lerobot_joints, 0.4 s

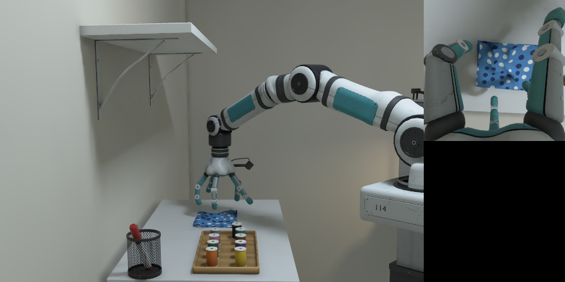R joints 91 63 52 1 65 -89, 46 -716 1008, 1 0 -100, 100 -5 1, 126, tips 0 -71 147, 108 -35 133, 42 57 147, -42 57 147, -111 -36 131. Torso joints 801. Camera 1167 538 1410, -65 -75 -12, -75 66 -2
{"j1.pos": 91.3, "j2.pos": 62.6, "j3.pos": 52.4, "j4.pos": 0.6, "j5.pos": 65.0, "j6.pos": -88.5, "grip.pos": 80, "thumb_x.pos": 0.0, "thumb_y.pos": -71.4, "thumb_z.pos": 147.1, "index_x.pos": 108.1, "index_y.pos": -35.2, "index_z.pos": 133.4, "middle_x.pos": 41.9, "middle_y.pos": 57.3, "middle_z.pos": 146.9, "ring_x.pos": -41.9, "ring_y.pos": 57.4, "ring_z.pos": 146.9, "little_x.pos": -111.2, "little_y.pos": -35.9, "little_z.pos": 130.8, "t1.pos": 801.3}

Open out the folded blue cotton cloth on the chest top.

{"j1.pos": 91.5, "j2.pos": 62.8, "j3.pos": 52.5, "j4.pos": 0.6, "j5.pos": 64.6, "j6.pos": -77.6, "grip.pos": 62, "thumb_x.pos": 0.0, "thumb_y.pos": -61.3, "thumb_z.pos": 147.1, "index_x.pos": 112.5, "index_y.pos": -36.5, "index_z.pos": 128.7, "middle_x.pos": 30.8, "middle_y.pos": 43.1, "middle_z.pos": 146.9, "ring_x.pos": -30.8, "ring_y.pos": 43.1, "ring_z.pos": 146.9, "little_x.pos": -113.2, "little_y.pos": -36.5, "little_z.pos": 129.5, "t1.pos": 801.2}
